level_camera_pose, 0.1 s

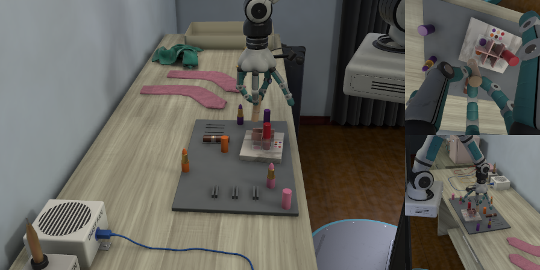R 137 504 1123, 1 100 -3, -73 -2 -69, 15, tips 0 -16 146, 97 -32 141, 10 14 147, -8 11 144, -96 -31 141. Camera 1435, -2 48 88, 100 3 0
R534626531501600497427498431015t500500500i500500500m500500500r500500500l500500500

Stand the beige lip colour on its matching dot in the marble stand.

R537622527502600494413499451000t500508496i493502503m496492495r501498499l506502503
